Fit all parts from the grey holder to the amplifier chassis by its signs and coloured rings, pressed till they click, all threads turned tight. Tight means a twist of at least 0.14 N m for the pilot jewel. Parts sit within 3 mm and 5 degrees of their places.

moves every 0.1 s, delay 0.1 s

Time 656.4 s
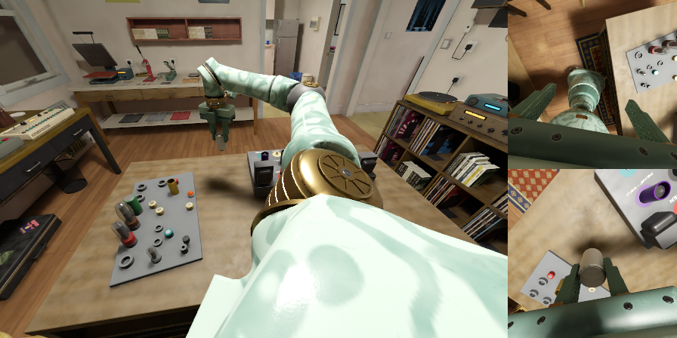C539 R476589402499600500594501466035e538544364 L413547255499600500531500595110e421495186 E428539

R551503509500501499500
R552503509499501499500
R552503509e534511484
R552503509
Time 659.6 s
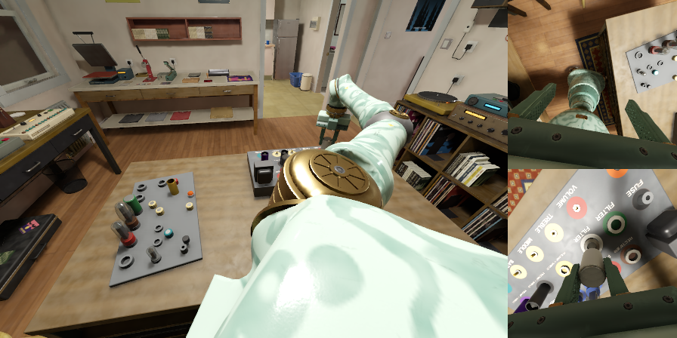C539 R576604415500600500592500461035e572552346 L413547255499600501531500595110e421495186 E428539

R500515505
R500510503
R500507502
R500506502
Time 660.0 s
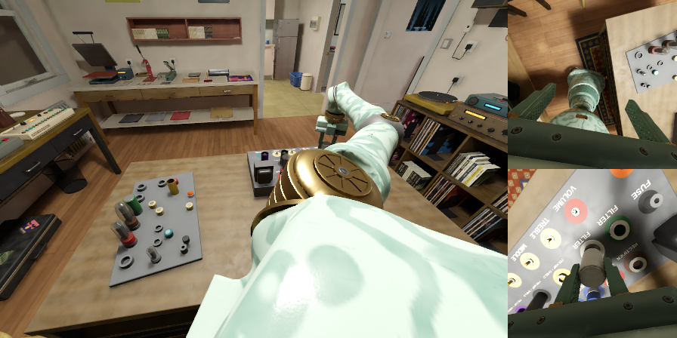C539 R577609416500600500592500461035e571554346 L413547255499600500531500595110e421495186 E428539

R500505503
hold
hold
hold
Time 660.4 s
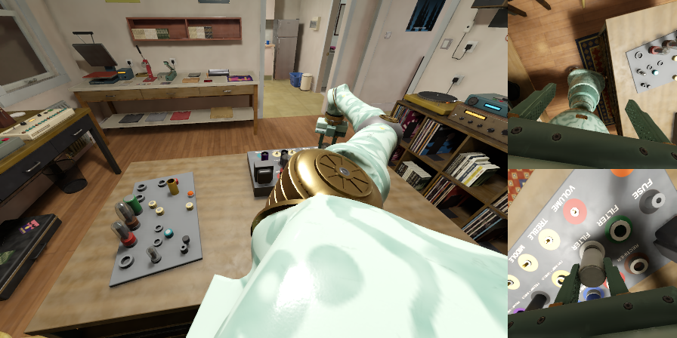C539 R577611416500600500592500461035e570555346 L413547255499600501531500595110e421495186 E428539

hold
R500503502
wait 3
R500507503
R500512502
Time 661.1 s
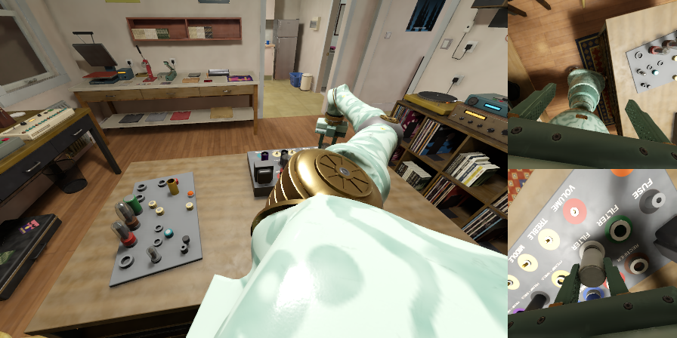C539 R577611416500600500592500461035e571555346 L413547255499600501531500595110e421495186 E428539

R500514502
R501515502e503511495
R501514502e504508495
Re506505494
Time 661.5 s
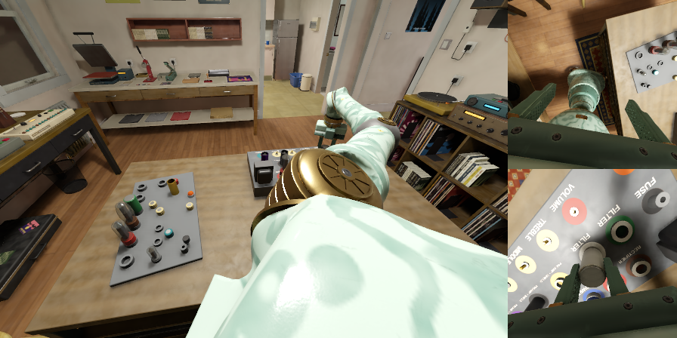C539 R577613417500600501592501461035e570557347 L413547255499600501531499595110e421495187 E428539

hold
hold
R501510502
R501506502
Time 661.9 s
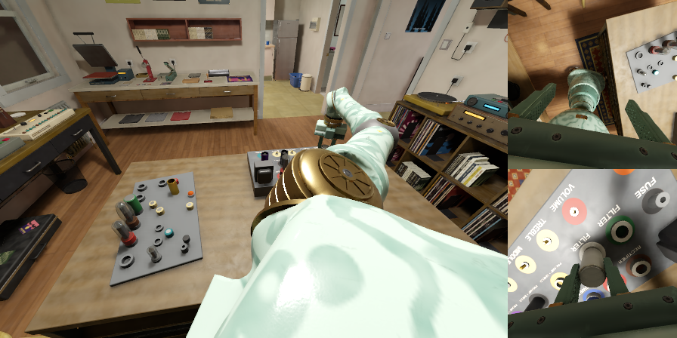C539 R577613417500600501592500461035e570557347 L413547255499600501531500595110e421495187 E428539

R501503502
R500501502
R500500502
hold
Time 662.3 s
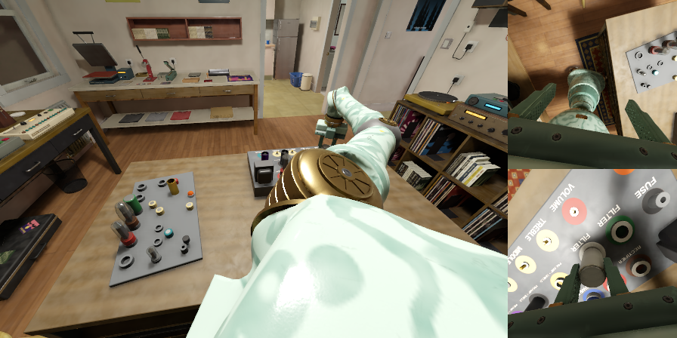C539 R577613416500600500592501461035e570556346 L413547255499600500531500595110e421495186 E428539

hold
R500500502500500499512
hold
hold
hold
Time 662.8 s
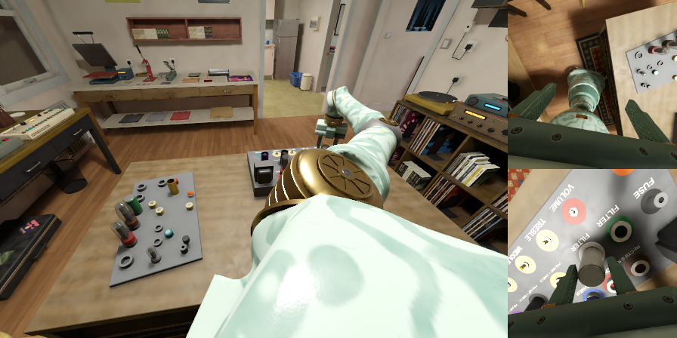C539 R577612416500600500592500461047e571556346 L413547255499600501531500595110e421495186 E428539

R499496503
R499485502
R497472501
R494460500499499500500
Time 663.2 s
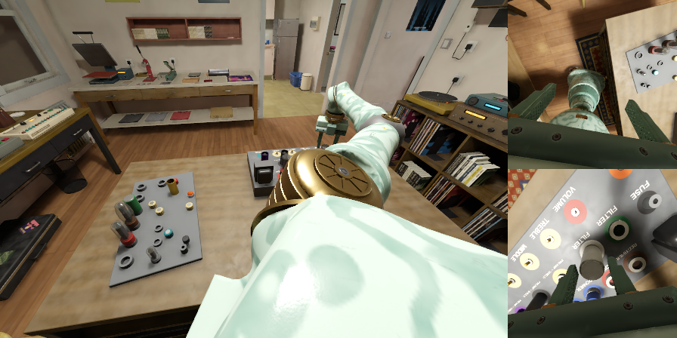C539 R576605416500600501592500461047e572552345 L413547255499600500531500595110e421495186 E428539

R486455498499497500500e509477493
R475458495500495500500e511481490
R465470490500493500500e512486489
R455487487499490500500e509496491
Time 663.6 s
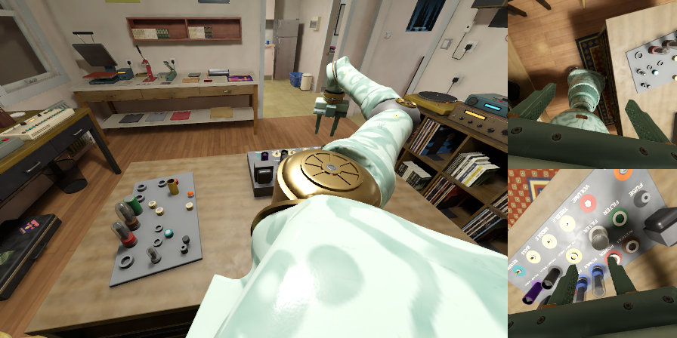C539 R566587413501600501595500468047e574544344 L413547255499600500531500595110e421495186 E428539

R449500485499488501500e507503493
R447507485499487501500e504507496
R448510485499487500500e500508500
R447510484499486501500e497507503
